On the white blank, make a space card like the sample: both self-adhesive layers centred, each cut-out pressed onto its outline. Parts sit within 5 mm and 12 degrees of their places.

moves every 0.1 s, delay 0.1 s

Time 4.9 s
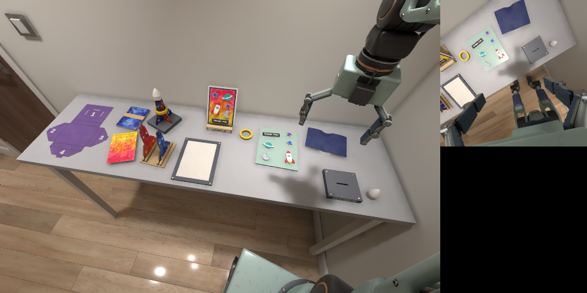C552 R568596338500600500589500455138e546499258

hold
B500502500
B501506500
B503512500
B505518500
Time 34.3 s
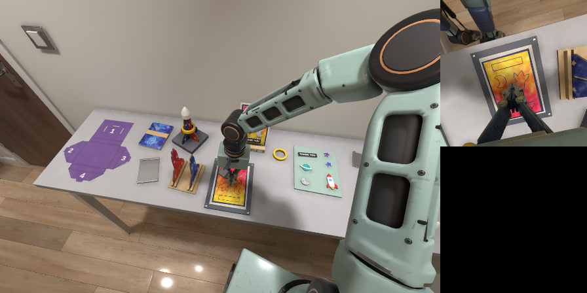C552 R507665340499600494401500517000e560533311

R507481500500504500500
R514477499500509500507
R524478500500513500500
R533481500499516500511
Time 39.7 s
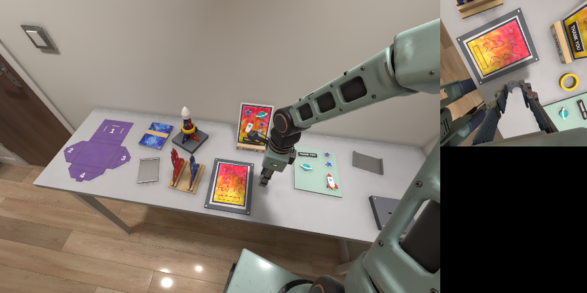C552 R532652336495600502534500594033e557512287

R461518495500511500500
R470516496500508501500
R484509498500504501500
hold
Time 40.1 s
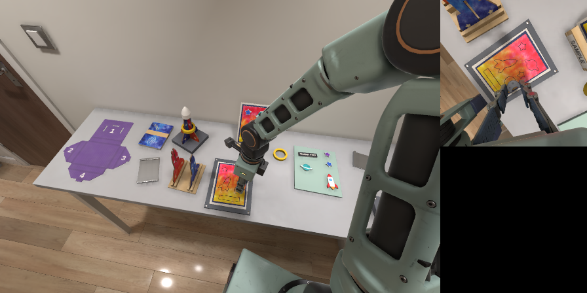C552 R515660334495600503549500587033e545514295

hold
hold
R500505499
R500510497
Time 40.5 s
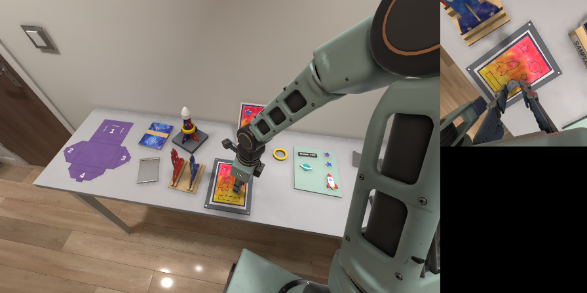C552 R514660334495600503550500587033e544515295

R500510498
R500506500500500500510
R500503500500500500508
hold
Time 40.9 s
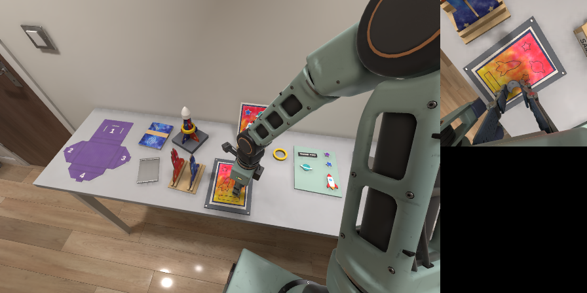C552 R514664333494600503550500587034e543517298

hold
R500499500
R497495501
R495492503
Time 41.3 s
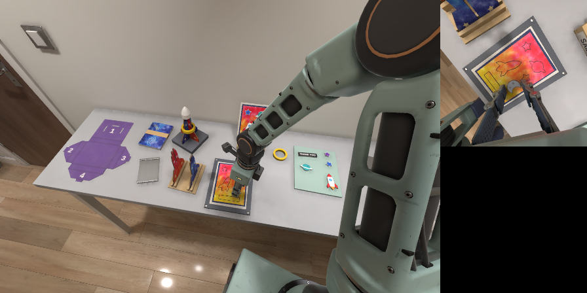C552 R514664333495600503550500587041e542517298

R496494502
R499497501
hold
R500500500500500500460
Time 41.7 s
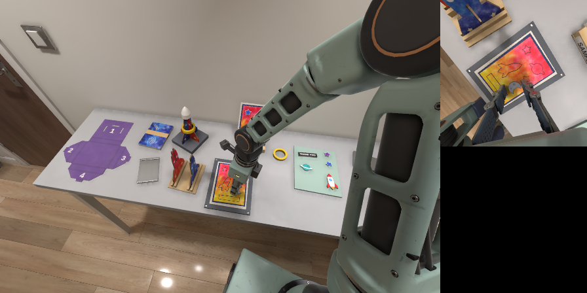C552 R513662334495600503550500587041e542516297

hold
hold
hold
hold
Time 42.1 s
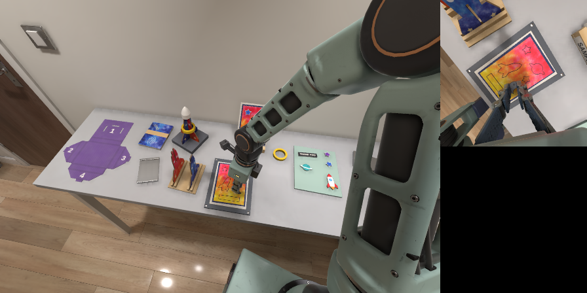C552 R513662334495600503550500587010e542516297

hold
R500501500
R500505500
R500509500
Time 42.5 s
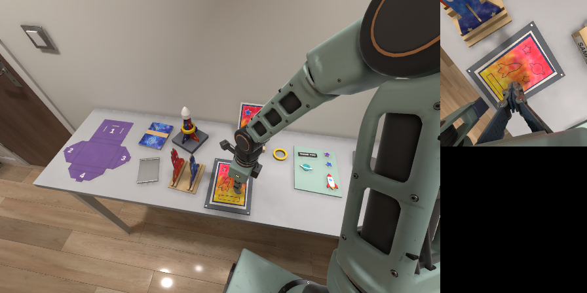C552 R513662334495600503550500587000e542516297

R500507501
hold
hold
R500496500
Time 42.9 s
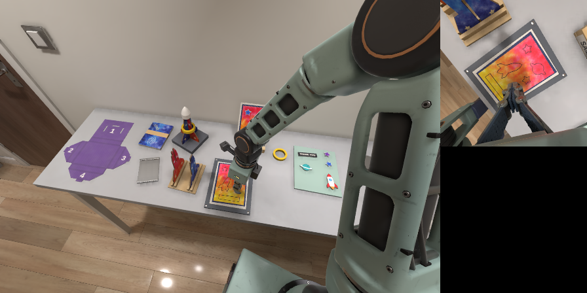C552 R513664334495600503550500587000e542517299

R501488501
R508479502500502500500
R517475505500503500510
R529476510500505500508
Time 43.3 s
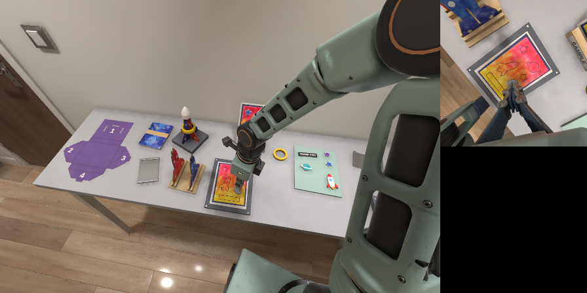C552 R515657335495600503551500586000e544514294

R540480514500506500514
R546487515500507500500
R548493516500508500516
R548496516500508500500
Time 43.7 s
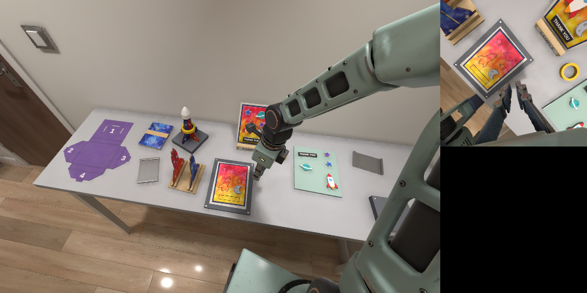C552 R533650340495600504559500581017e553511287

R549497516500508499510
R549498517500508499500
R548499517500508500511
R547500517500508500500
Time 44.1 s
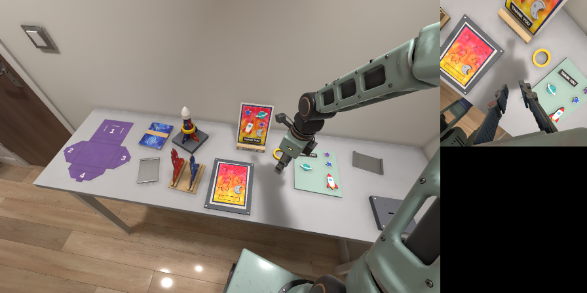C552 R554648347495600504569500573033e563513287

R548504516500508499505
R546512516500507499500
R542519515501506499500
R533523512501506499500
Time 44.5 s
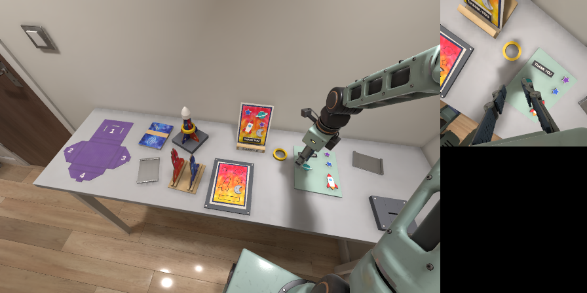C552 R574652354496600504576501565042e572518289

R523522508501504499500
R511514504501502500500
hold
R500499500
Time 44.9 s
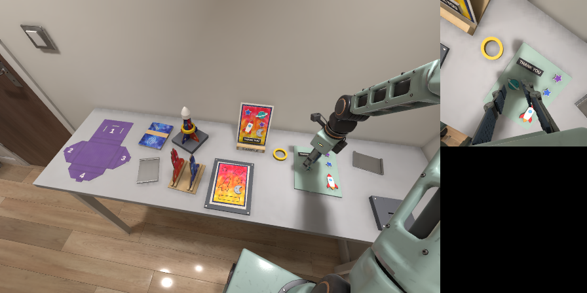C552 R583659357496600505579501561042e578525294

R500499500500500499500
hold
R500501500
R500507501
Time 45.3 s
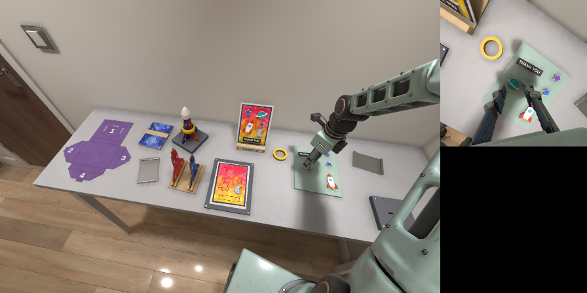C552 R583659357496600505580500561042e578525294

R499513501
R499513501500501500500
R500510500
R500505500
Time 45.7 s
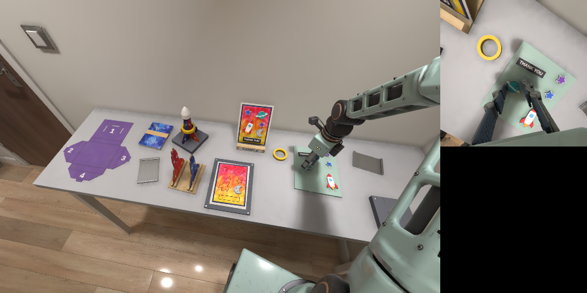C552 R583664357496600505580500560042e579528297

hold
hold
R500500500500500500460
R501500500500500500460
R501500500500500500460
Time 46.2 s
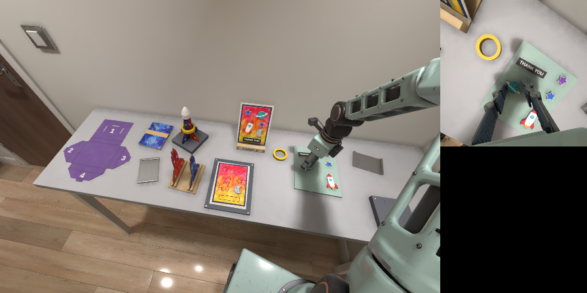C552 R583665357497600505580500560042e579528297

R500500500500500500464
hold
hold
hold
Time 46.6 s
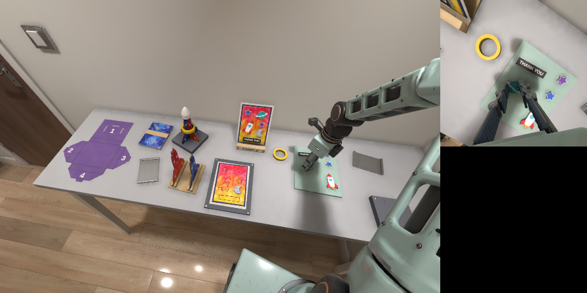C552 R583665357497600505580500560029e579528297

hold
R500493500
R499485499500499500500
R491478497500497500500
R480474495500495500500
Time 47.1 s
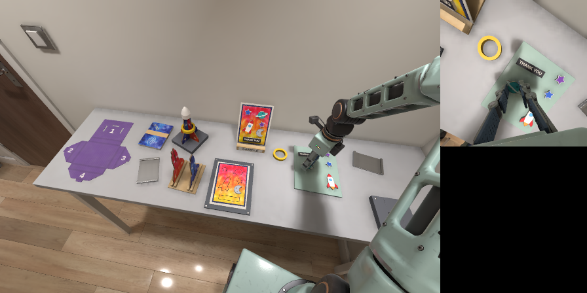C552 R583661357497600505580500560028e578526296

R466475492500492500500
R455480489499489500500
R449488488499488500500
R447494488499487501500
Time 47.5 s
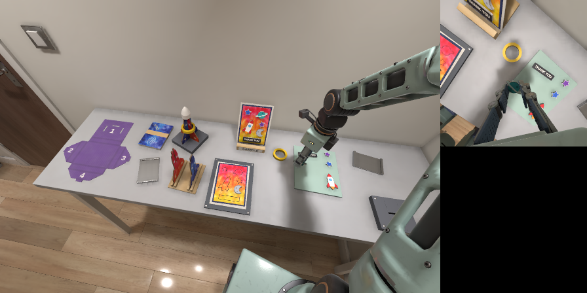C552 R569651354497600505572499569028e570518290

R445497490499487501500
R445497493500487500500
R446500496500487500500
R446504500500487501500
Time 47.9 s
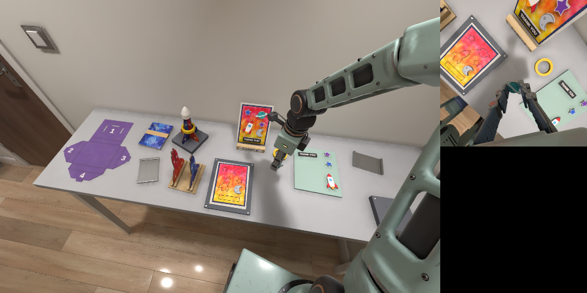C552 R545649350496600503557500582028e561514290

R448511505500487501500
R450517507500488501500
R461523507500491501500
R476524505500494500500
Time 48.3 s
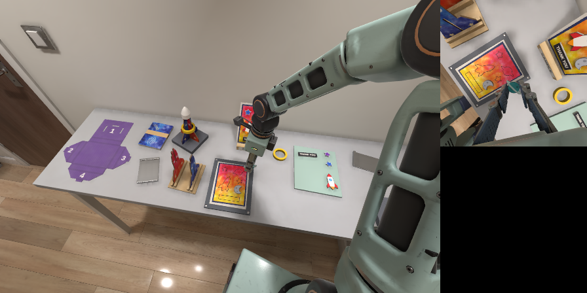C552 R522653351495600502540500592028e552518298

R489516502501496500500
R497505501
hold
hold
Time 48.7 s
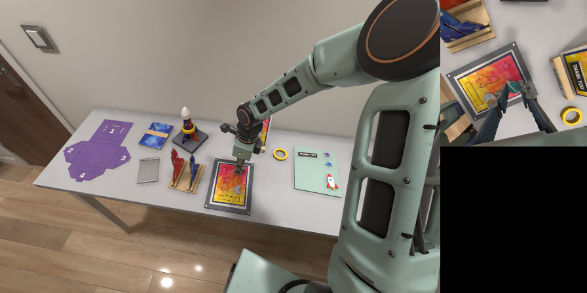C552 R515660353495600502534500594028e548522304

hold
hold
R499505499
R499510499
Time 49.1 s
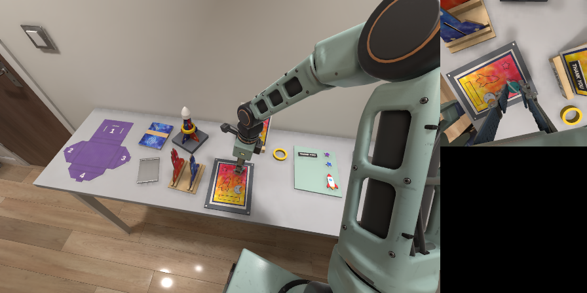C552 R516660353495600502534499594028e548522304

R499510499
R500506500500500500510
R500503500500501500508
hold
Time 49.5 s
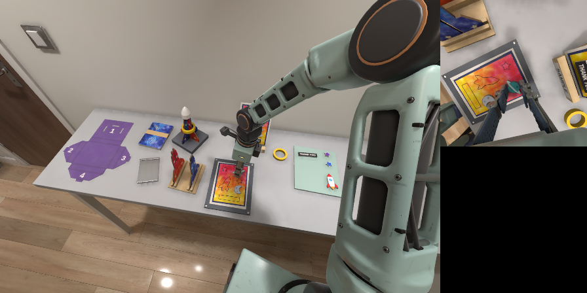C552 R515664352495600502534500594035e548524306

hold
R500499500
R501495500
R501492500
R501494499
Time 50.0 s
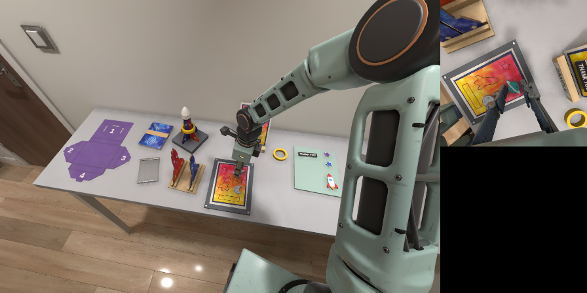C552 R515663352495600502535500594037e548524306

hold
hold
R500500500500499500464
hold
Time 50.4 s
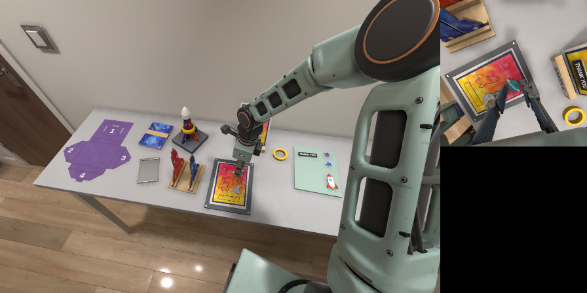C552 R516662352495600502535500594037e548523305

hold
hold
hold
hold
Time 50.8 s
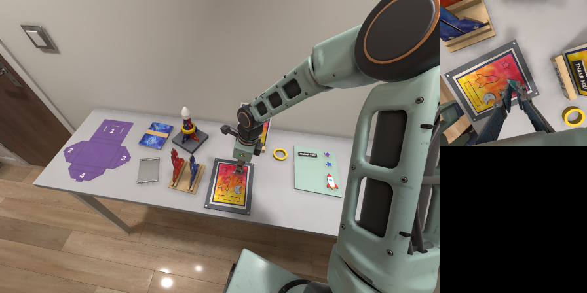C552 R516662352495600502534500594006e548523305

hold
R499505501
R499509500
R500507500
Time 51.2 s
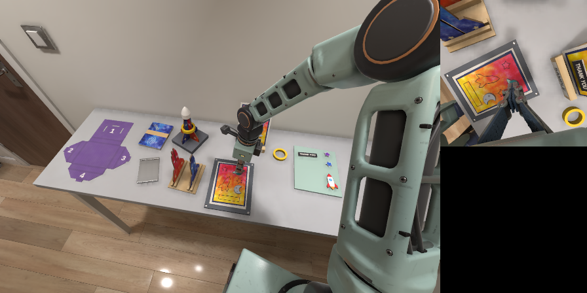C552 R515663352495600502534500594000e548524305

hold
R501503500499501501500
hold
R501503500500500500500
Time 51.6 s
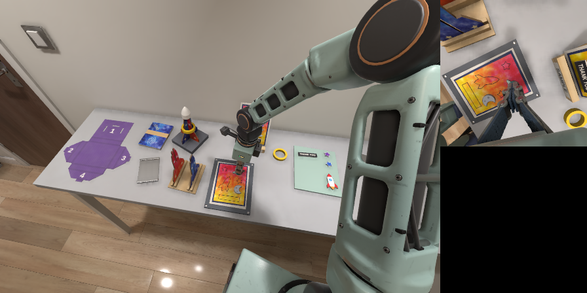C552 R515664352495600502534500594000e548524306

hold
hold
R501496500
R502488500
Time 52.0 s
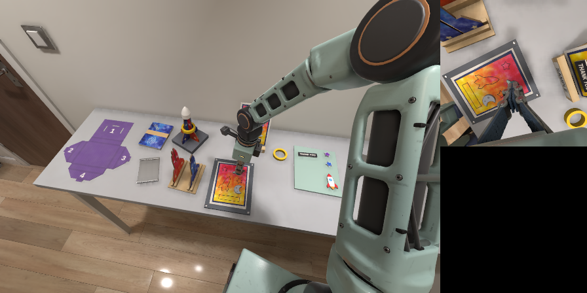C552 R515664352495600502535500594000e548524306

R509478498500502500500
R519473496500505500507
R534474493500508500500
R546479492500509500510
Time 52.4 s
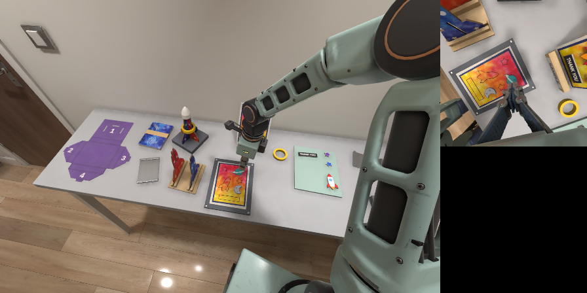C552 R520655351495600503538500593000e551519300

R552485494499510500500
R554491497499511500506
R555496501500512500500
R555499505500512500507
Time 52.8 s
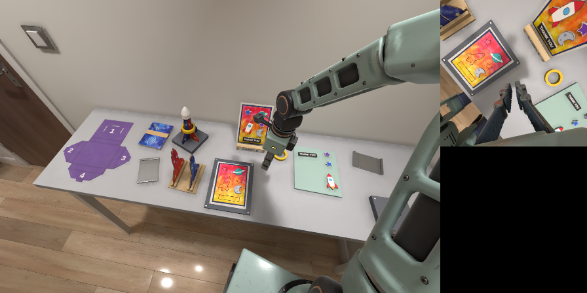C552 R541648349495600503551500586016e560514289

R556501509500512500500
R554502511500512500508
R555501511500513499500
R555500512500512499507e523511501
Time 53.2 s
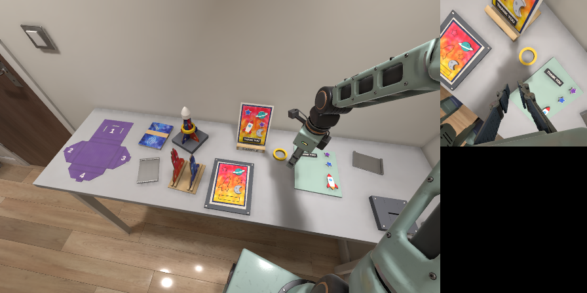C552 R565648352495600504566501575028e570516287

R553501513500512499500
R555503513500512499500
R552510512500511500500
R548516511500510500500
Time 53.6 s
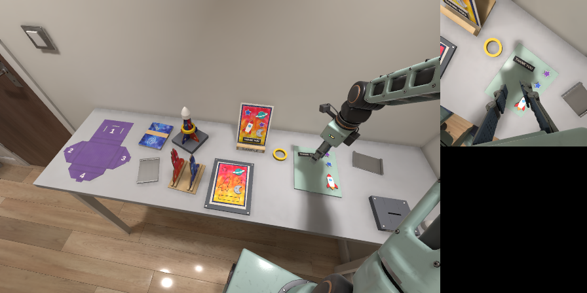C552 R589649357496600504579501561035e580522289

R538523509500508499500
R524525506501506499500
R512516503
R504505501501501499500
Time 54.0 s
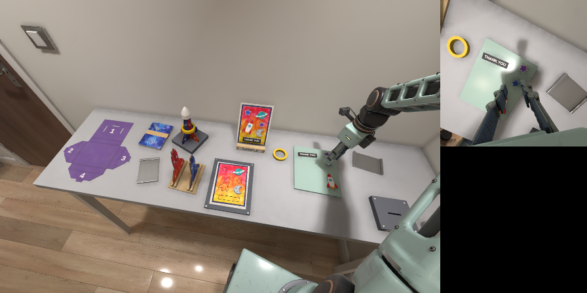C552 R606658361496600504586501551035e588532293

hold
hold
R499507500
R498513500
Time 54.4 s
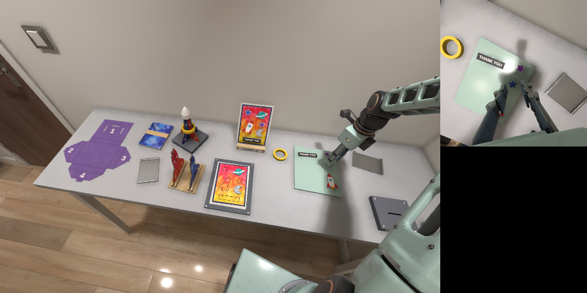C552 R607659361497600505587500550035e588533294

R498514500
R500510500
R500505500
hold
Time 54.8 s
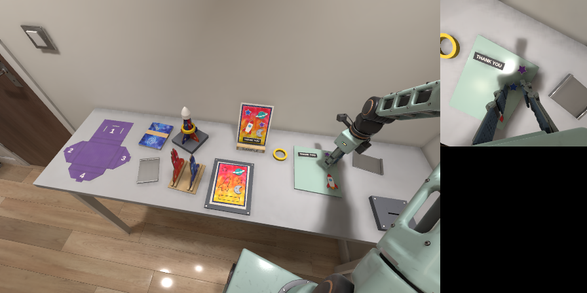C552 R607664361497600505587500550035e589535296

hold
R500500500500500500465
hold
hold
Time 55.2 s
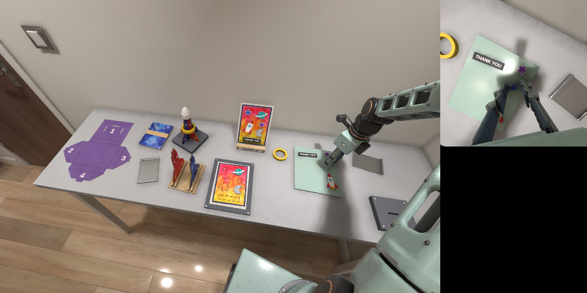C552 R607665361497600505587500550034e589535296

hold
hold
hold
hold
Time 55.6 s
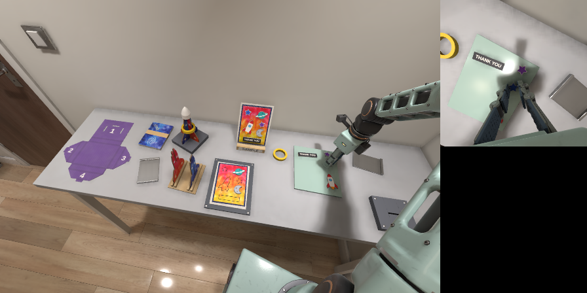C552 R607665361497600505587500550023e589535296

hold
R500493500
R499485500
R492478499500501500500
R482475498500502500500
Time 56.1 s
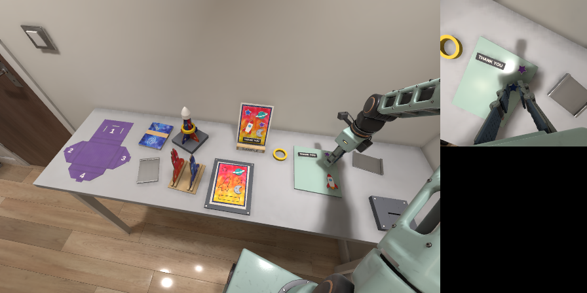C552 R606661361497600505587500550023e588534295

R466476496499504500500
R454481494499505500500
R447488494500505500500
R445494493500505501500
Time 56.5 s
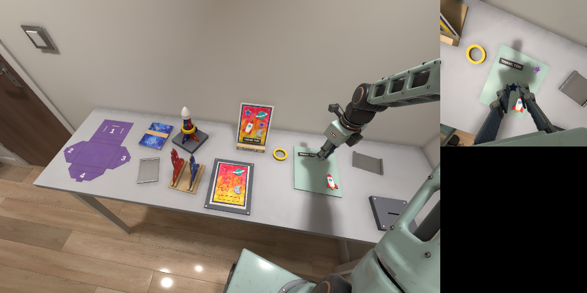C552 R590651359498600506590499544023e579524292

R445498493499505501500
R445498493499505501500
R444497493500506500500
R445496493500506500500
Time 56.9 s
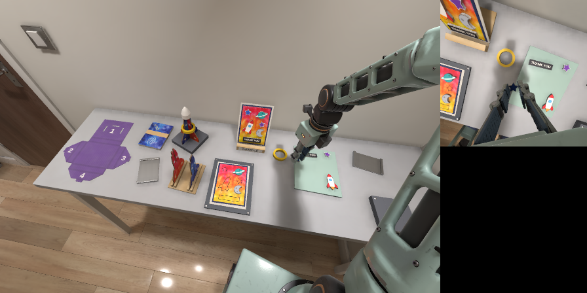C552 R566650356498600505593500537023e566517292

R444496494500506501500
R445497494500506501500
R444498496500506501500
R445499498500505501500
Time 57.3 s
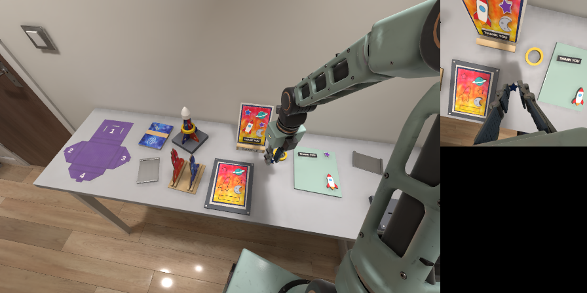C552 R541648354499600506596499528023e552513291

R445503500499505501500
R446507502499505500500
R446513504500505500500
R450518505501505501500
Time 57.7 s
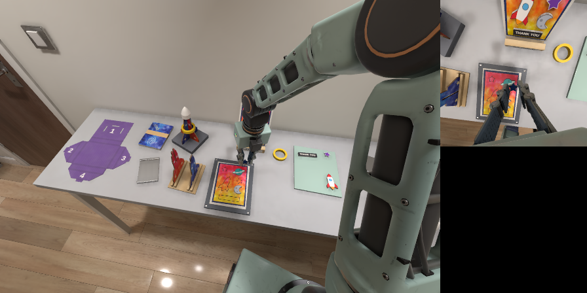C552 R517650354499600505598500520023e540514295

R462523505501504501500
R475525504500503501500
R488517502
R496505501
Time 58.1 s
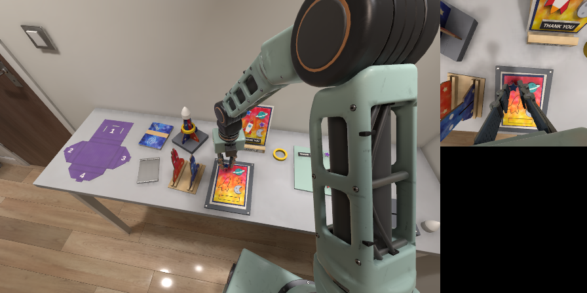C552 R503660356499600505599500515023e529521302

hold
hold
R500505500
R500510499
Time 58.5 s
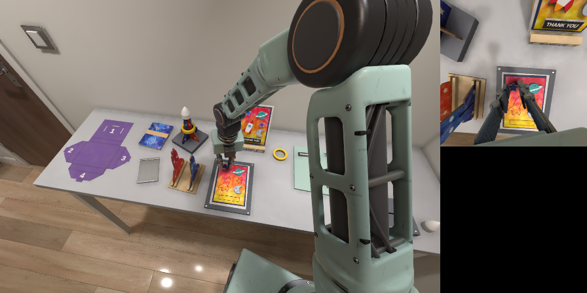C552 R502660356499600506599500515023e528522303

R500510499
R500507500500500500510
R500503500500500499507
hold
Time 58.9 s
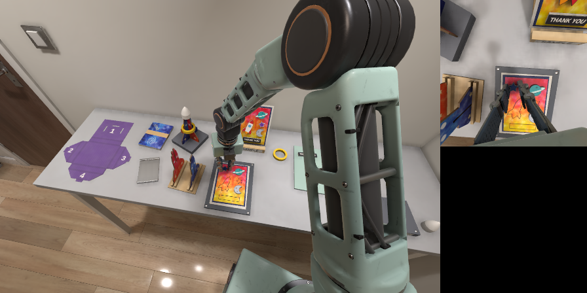C552 R502664356499600506599500515023e527524305

hold
hold
R500500500
hold
R500495500
